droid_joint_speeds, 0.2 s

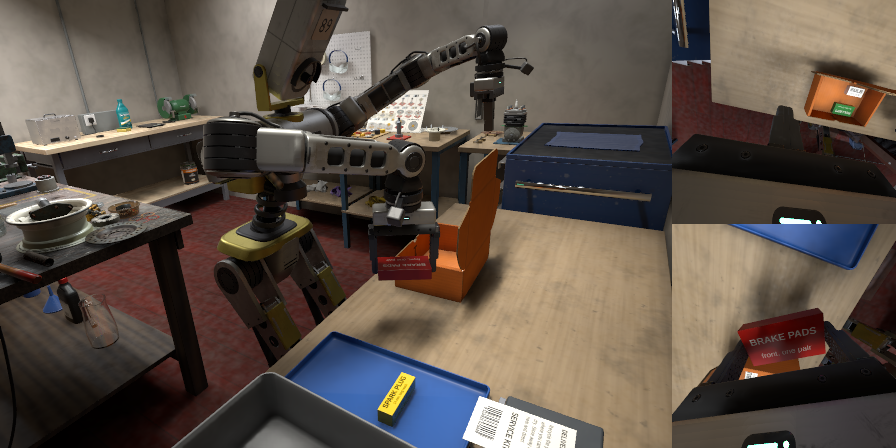R joints 109 39 -112 102 -78 78 -61, 444 -165 129, 0 0 -100, -87 -49 0, 99. L joints 132 50 -113 83 -67 100 -149, 469 307 318, 6 0 -100, 0 -100 0, 0. Torso joints 368. Base. Camera 743 -816 508, -53 76 -37, 83 55 -6

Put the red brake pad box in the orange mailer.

[-0.02, -0.56, 0.04, -0.19, 0.16, -0.10, 1.00, 0.14, 0.00, 0.00, 0.00, 0.00, 0.00, 0.01, 0.00, 1.00, -0.002, 0.000, 0.000, 0.00]
